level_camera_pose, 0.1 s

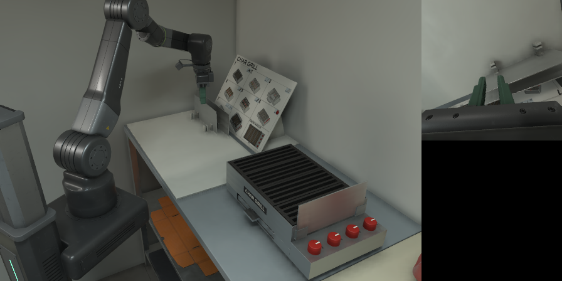R -43 588 1403, 0 100 0, -11 0 99, 20. Base. Camera 1603, -1 48 87, 100 2 0
R489647601500600500489500599020 B500500500

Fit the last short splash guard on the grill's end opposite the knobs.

R489647602500600500498500600020
